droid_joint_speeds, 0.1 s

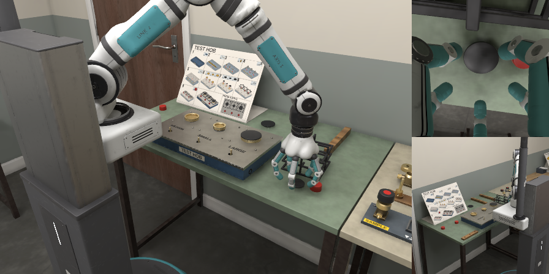R joints 52 43 99 0 37 80, 396 -432 42, 0 0 -100, -67 -74 0, 77, tips 0 -47 147, 44 -14 147, 28 37 146, -28 38 147, -44 -14 146. Torso joints 695. Base. Camera -418 -760 632, 68 57 -47, 63 -77 -3

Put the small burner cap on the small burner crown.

[0.01, 0.14, -0.04, 0.00, -0.10, -0.01, 0.51, 0.000, 0.000, 0.000, 0.000, 0.000, 0.000, 0.000, 0.000, 0.000, 0.000, 0.000, 0.000, 0.000, 0.000, 0.000, 0.000, 0.000, 0.000, 0.00]
